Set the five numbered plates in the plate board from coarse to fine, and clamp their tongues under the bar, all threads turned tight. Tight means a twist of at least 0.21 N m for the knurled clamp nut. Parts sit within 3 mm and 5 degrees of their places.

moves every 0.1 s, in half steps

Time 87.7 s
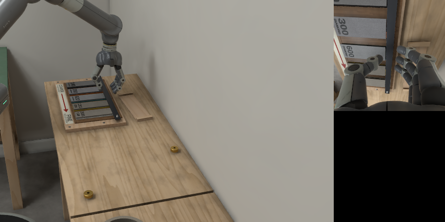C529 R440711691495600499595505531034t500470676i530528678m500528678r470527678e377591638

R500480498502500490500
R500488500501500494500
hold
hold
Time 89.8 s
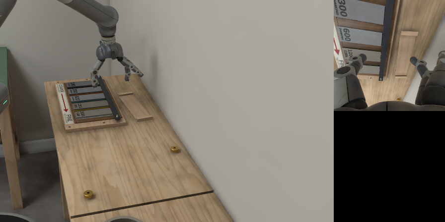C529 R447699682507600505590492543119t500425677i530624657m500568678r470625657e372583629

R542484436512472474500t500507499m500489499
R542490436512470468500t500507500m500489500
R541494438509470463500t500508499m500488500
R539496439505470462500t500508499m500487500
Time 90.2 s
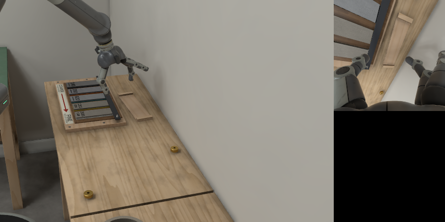C529 R455697669526595515575470559101t500432676i530624657m500556678r470625657e368575617

R539500439500468463500t500509500m500488500
R541502440494466464500t500509500m500488500
R543500440490466465500t500510500m500488500
R543500438484468470500t500510500m500488500
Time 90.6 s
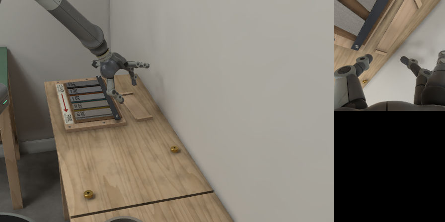C529 R466697655548585522543455579073t500443676i530624657m500540678r470625657e366572608

R544500436477468476500t500509500m500495500
R545500439472466481500t500511500m500495500
R547500439471466485500t500512500
R546500437470466489500t500512500
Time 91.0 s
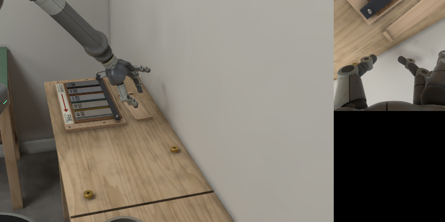C529 R475697643554582519517467593057t500453676i530624657m500534678r470625657e370573602

R546502437467466490500t500511500
R545500439467468490500t500502500i500499501m500494499r500499501
R545500441468468495500t500502500i500501500m500499500r500500501
R547498437469466501500t500503499i500500501m500497499
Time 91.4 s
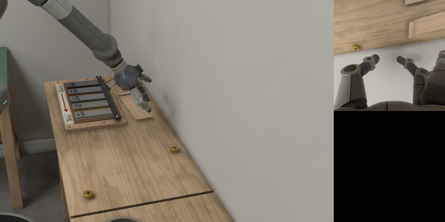C529 R487697627554583512486495599046t500461676i530625657m500530678r470625656e376576596

R549500438469466509500t500504500i500500499m500503501
R549500440471468518500i500499500
R548500443474468525500i500501499r500501499
R549502441477468529500m500501500
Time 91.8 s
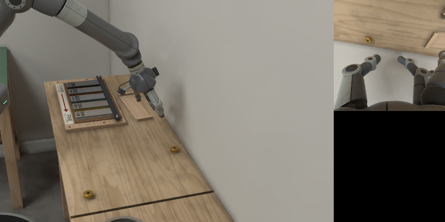C529 R497697613539592505460511591045t500464676i530625657m500533679r470623658e387584583

R548506443480468532500
R545512447484470533500
R540516452489476530500
R537520455494478527500
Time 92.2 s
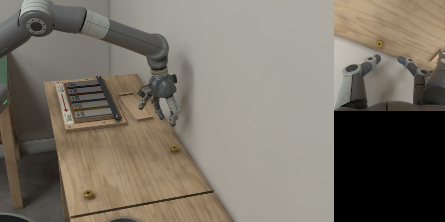C529 R505699603517599501441509580045t500465676i530625657m500533678r470623658e402601579

R534528459495478523500
R534538461495478519500
R526544467497482514500
R517546479498488508500
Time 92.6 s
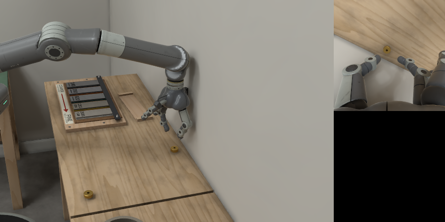C529 R512708593501600501427500568045t500465676i530625657m500533678r470623658e414622581

R509540490499492504500
R503530497
R502518499
hold
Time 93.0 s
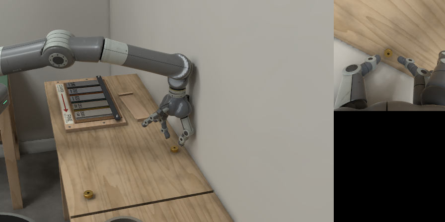C529 R513714592499600500425499567045t500465676i530625657m500533678r470623658e417629582

R500500500
hold
hold
hold
R500510502
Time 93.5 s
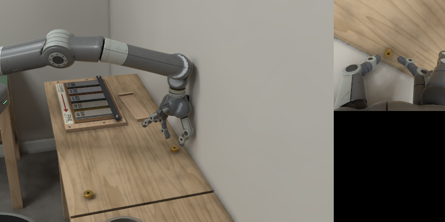C529 R513714592500600500425500567045t500465676i530625657m500533678r470623658e417628582

R501520502
R501530502
R502532500
R500530500
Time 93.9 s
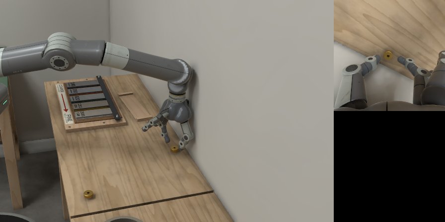C529 R514719593499600500425499567045t500465676i530625657m500533678r470623658e418631582

R500524500
R500518500
R500514500
hold
